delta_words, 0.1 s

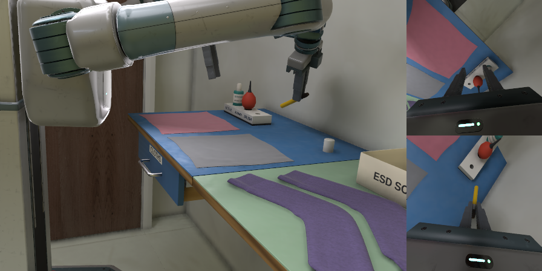R 299 201 1228, 9 86 50, 55 -46 70, 12. L 48 179 1423, 25 97 -8, 29 0 96, 52. Base. Camera 1139, 1 27 96, 100 -6 0

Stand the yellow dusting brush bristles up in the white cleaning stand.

R left 32 up 15 away 26 tipnear 8 ccw 15 tipright 16 close 5 L right 0 B500500500
